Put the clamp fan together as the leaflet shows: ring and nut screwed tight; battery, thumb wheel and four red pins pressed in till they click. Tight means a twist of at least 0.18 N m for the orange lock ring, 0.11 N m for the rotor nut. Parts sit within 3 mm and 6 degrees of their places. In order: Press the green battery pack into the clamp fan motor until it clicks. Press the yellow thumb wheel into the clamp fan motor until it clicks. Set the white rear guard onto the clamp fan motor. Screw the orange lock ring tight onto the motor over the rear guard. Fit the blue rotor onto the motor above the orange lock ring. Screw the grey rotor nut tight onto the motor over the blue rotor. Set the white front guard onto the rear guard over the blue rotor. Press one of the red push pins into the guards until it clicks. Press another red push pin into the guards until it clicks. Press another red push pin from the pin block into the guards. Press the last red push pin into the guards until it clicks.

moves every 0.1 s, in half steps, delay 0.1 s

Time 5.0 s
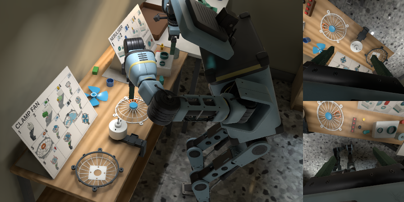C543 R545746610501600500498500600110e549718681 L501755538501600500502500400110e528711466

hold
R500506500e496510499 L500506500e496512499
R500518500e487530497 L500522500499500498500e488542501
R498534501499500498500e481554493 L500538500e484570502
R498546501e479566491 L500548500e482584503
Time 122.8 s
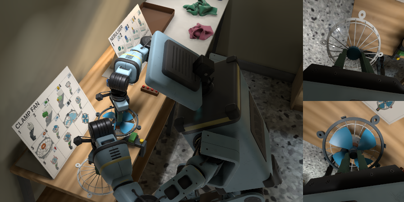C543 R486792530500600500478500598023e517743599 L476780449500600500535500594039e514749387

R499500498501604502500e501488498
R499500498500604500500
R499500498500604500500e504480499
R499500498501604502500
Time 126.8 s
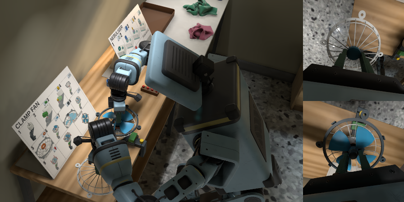C543 R486792529500600500532500405031e516751598 L476780449500600500535500594039e514749387

R500500500500440500500
R500500500500478500500
hold
R500500500500500500469
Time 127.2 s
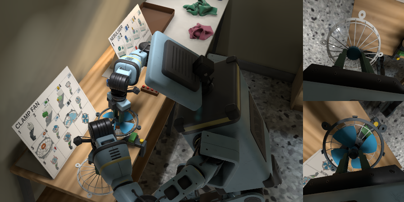C543 R486792529500600500565500424031e516751598 L476780449500600500535500594039e514749387

hold
hold
hold
R501500498500508500500
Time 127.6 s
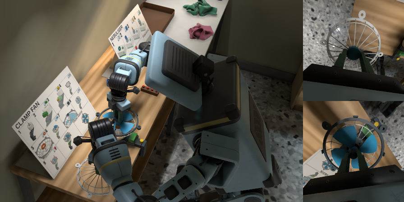C543 R486792530500600500565500424023e516751598 L476780449500600500535500594039e514749387

R501500498500544500500e499492498
R501500498500582500500
R502500499500600500500
R501500498500604500500e500492500
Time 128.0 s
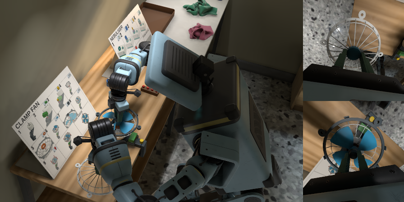C543 R486792530500600500529500404023e516751598 L476780450500600500535500594039e514749387

R501500498500606500500
R501500498501606502500
R501500498500604500500e503488503
R501500498500604500500
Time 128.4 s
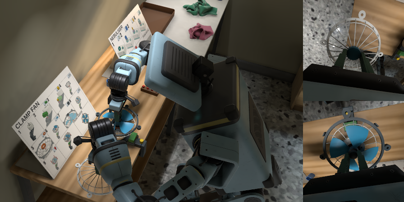C543 R486792530500600501454500411023e517749599 L476780450500600500535500594039e514749387

R501500498500606500500
R501500498498606501500
R501500498498606501500e503490503
R501500496498606501500
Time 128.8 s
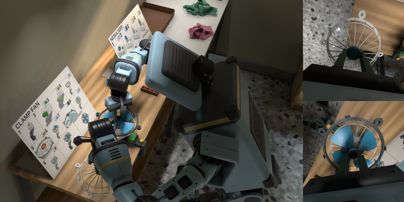C543 R486792530500600501405500469023e517747599 L476780450500600500535500594039e514748387

R501500496498606501500
R501500496500604500500e499494498
R499500496500604500500
R499500496499606502500e503486503
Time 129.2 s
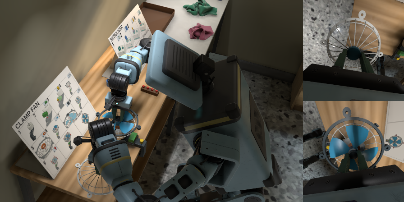C543 R486792530501600501411500545023e517746598 L476780450500600500535500594039e514749387

R499500498499606502500
R499500498499606502500
R499500498501604502500e499488498
R499500498500604500500
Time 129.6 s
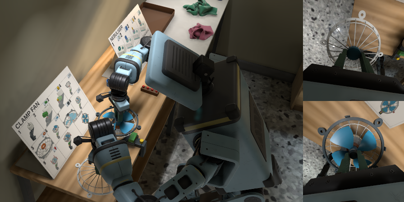C543 R486792530500600500468500595023e517743599 L476780449500600500535500594039e514749387

R499500498500606500500e501488498
R499500498501606502500
R499502498501604502500e501486498
R499502498500602500500
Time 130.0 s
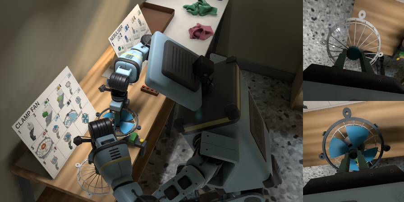C543 R486792530500600500545500589023e518741599 L476780450500600500535500594039e514748387

R499502498500604500500e504482499
R500502500500598500500
R500502500500562500500
hold
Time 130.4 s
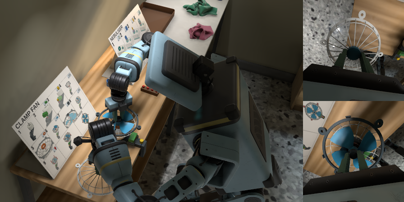C543 R486792529500600500592500539023e518738598 L476780449500600500535500594039e514749387

hold
R500500500500502500500
hold
R500500500500502500514
hold
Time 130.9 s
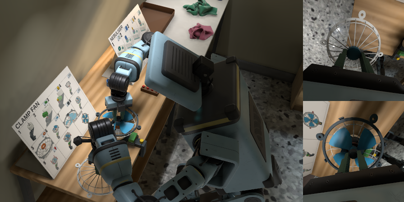C543 R486792529500600500594500535028e518738598 L476780449500600500535500594039e514749387

hold
hold
R500496500 L501500504
R500478500 L502498522
R502460506500496500490 L507496546
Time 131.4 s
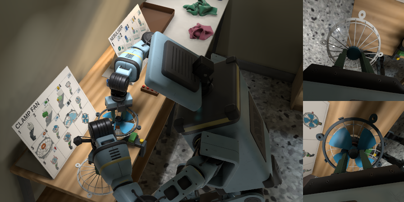C543 R486791529500600500594499534037e518737598 L476780450500600500535500594039e513749388

R519468536500486500500e503488503 L511494576e466472543
R539488570500478500500e533496572 L513494596e459464560
R553506591498474501500e548506595 L513492606e451470570
R556514594498474501500e554514597 L515492610
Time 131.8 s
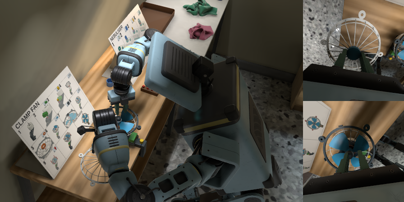C543 R492786539500600500589500545027e525736611 L478778467500600500535500594039e504743400

R555522592500476500500e559522591 L515492610
R554522595502476499500e566520585 L512492609
R556524594501474498500 L514494608
R556526594501474498500 L515494610
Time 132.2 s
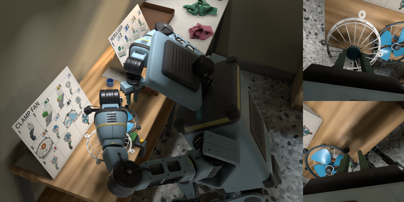C543 R504790560500600500579500561027e539741630 L481777491500600499535500594039e495739420

R555528592500476500500 L515492610
R555528592500476500500 L514492608
R555528592502476499500 L513494604
R553526593502476499500 L513498596
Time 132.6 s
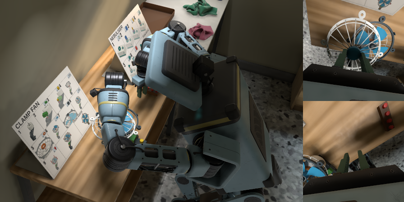C543 R516797580499600500566501575027e560748646 L485775515500600500535500594039e491737442

R553528593501474498500 L509508570
R555528592501474498500 L505516540
R552528589502476499500 L502512514
R548526580502478499500 L501504504
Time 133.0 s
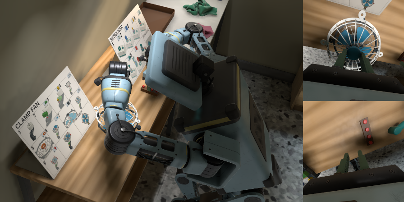C543 R528803600500600500551500586027e586753653 L486778528500600500535500594039e491737452

R535528557501482498500 L500500500
R519528532501488498500
R506518513500494500500
R501506504
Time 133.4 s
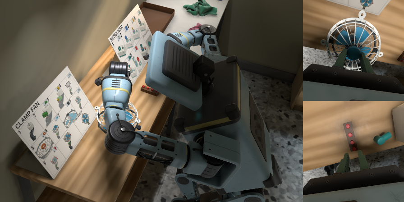C543 R534809610500600500541500591027e597755653 L486778528500600500535500594039e491737452

hold
hold
L502512501
L506522500
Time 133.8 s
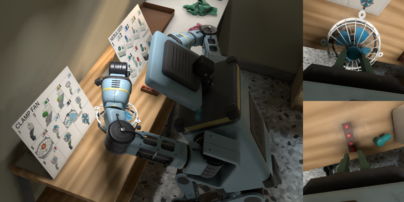C543 R534809611500600500540500591027e597755653 L486778528500600500535500594039e491738452

L506526500
L506526500
L504524501
L502518501
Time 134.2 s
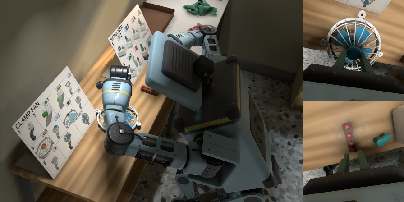C543 R534809611500600500540500591027e597755653 L488784528500600500535500594039e491740452

L500514500
L500512500
L500508500
hold
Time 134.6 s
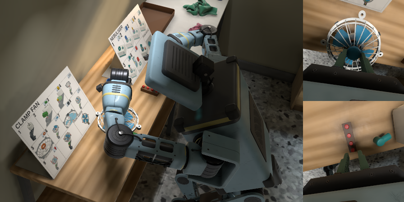C543 R534809610500600500540500591027e597755653 L488786528500600500535500594039e490742452

hold
L500504500500500500514
hold
hold
hold
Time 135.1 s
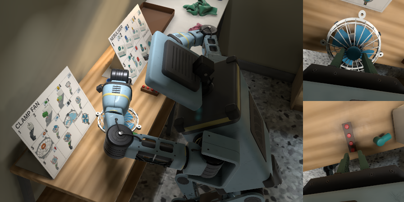C543 R534809611500600500540500591027e597755653 L488787528500600500535500594053e490742452

R499508498 L499488498
R501522496 L499468498
R500532494 L492462477
R501534496 L479476441
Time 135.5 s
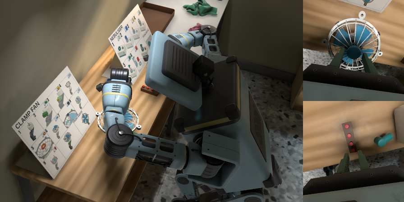C543 R534812610500600500540500591027e597756653 L488783528500600500535500594053e491740450

R499532498 L467494414
R499528498 L464504402e505506407
R500520500500502500473 L465508400e511506406
R502510499 L465510400
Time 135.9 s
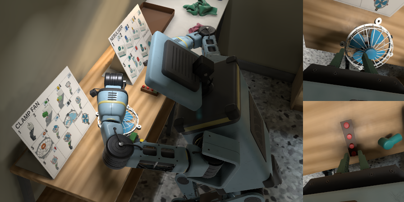C543 R534819609500600500541500591027e596758653 L481782509500600500535500594053e492741431

L463510400
L463512400
L463512400
L463512400
